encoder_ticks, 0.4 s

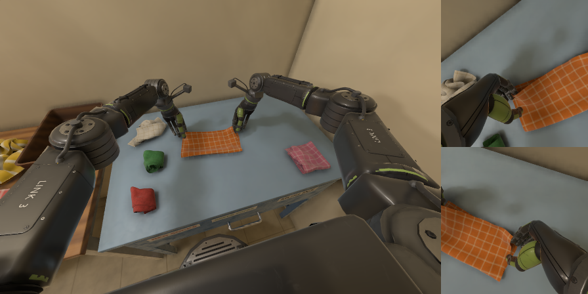R joints 81 38 -92 60 101 -71 36, 562 -222 867, -53 38 -76, 80 -6 -59, 28, tips 15 25 124, 21 68 125, 4 68 125, -13 68 122, -28 71 109. L joints 83 -2 -99 27 103 -75 29, 590 15 865, -59 -15 -79, -81 7 59, 26, tips 15 -26 124, 21 -67 126, 4 -67 125, -12 -67 121, -28 -70 109. Torso joints 412. Base. Head -15 52. Camera 98 -22 1374, 59 -16 -79, -26 -97 0
2966,2477,1006,2735,3194,1243,2453,28,15,25,124,21,68,125,4,68,125,-13,68,122,-28,71,109,2996,2031,918,2360,3221,1199,2380,26,15,-26,124,21,-67,126,4,-67,125,-12,-67,121,-28,-70,109,412,0,0,2048,1876,2640

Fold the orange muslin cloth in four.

2995,2485,1015,2761,3186,1224,2399,28,15,25,124,21,68,125,4,68,125,-13,68,122,-28,71,109,3039,2121,922,2519,3198,1216,2400,26,15,-26,124,21,-68,125,4,-67,125,-12,-68,122,-28,-69,109,412,0,0,2048,1876,2641
